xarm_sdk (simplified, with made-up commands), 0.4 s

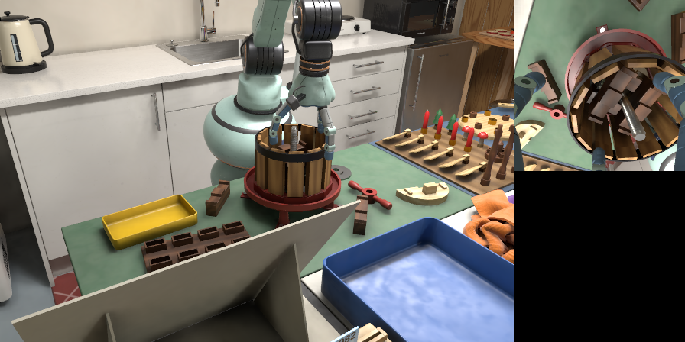R 463 -211 189, -5 0 -100, -100 6 5, 131, tips 0 -73 146, 63 37 146, -64 37 147. Base. Camera 1138 -778 576, -74 48 -47, 54 84 -1
arm.set_servo_cartesian([462.8, -211.4, 189.3, 177.1, 0.0, -93.2])
arm.set_gripper_position(783)
arm.move_thumb(0.0, -73.4, 146.5)
arm.move_index(63.2, 36.6, 146.4)
arm.move_middle(-64.1, 36.5, 146.8)
base.move(0.0, 0.0, 0.0)

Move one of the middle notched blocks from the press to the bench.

arm.set_servo_cartesian([467.1, -211.9, 132.1, 177.2, 0.0, -93.2])
arm.set_gripper_position(782)
arm.move_index(63.2, 36.1, 146.9)
arm.move_middle(-63.5, 36.8, 146.0)
base.move(0.0, 0.1, 0.0)
